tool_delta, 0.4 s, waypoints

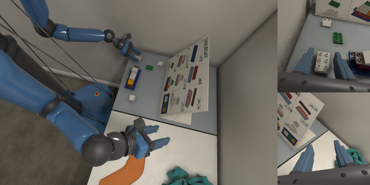R 100 485 51, 84 50 22, 48 -48 -74, 50. L 29 720 585, 81 54 -21, -25 0 -97, 50. Base. Camera 1512, 4 91 40, 100 -5 0

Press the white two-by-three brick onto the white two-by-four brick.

R500500500 L493500505500500500460 B500500500
